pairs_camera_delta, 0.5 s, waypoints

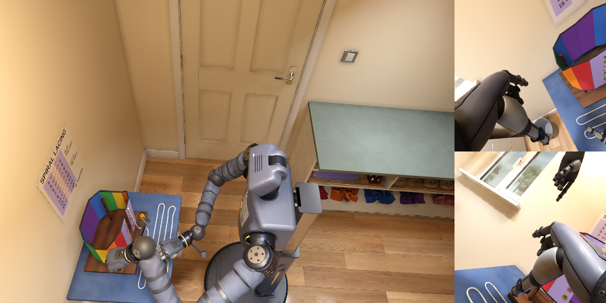R -307 490 1444, -72 68 14, -38 -22 -90, 71, tips 15 -12 123, 15 105 124, 6 44 74, -10 40 66, -22 39 59. L -381 403 1211, -7 61 79, 100 7 4, 71, tips 15 12 123, 15 -105 124, 6 -43 74, -10 -40 66, -22 -39 59. Base. Camera 1600, 7 -61 -79

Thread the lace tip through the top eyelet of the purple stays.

R: position x=+5 y=+5 z=+29 rotation rx=+0.6 ry=+11.8 rz=-6.4 grip=-35 thumb thumb_x=+0 thumb_y=+24 thumb_z=-11 index index_x=+1 index_y=-27 index_z=-17 middle middle_x=+0 middle_y=+0 middle_z=+0 ring ring_x=+0 ring_y=+0 ring_z=+0 little little_x=+0 little_y=+0 little_z=+1 | L: position x=+0 y=+0 z=+0 grip=-35 thumb thumb_x=+0 thumb_y=-24 thumb_z=-11 index index_x=+1 index_y=+27 index_z=-17 middle middle_x=+0 middle_y=+0 middle_z=+0 ring ring_x=+0 ring_y=+0 ring_z=+0 little little_x=+0 little_y=+0 little_z=+1
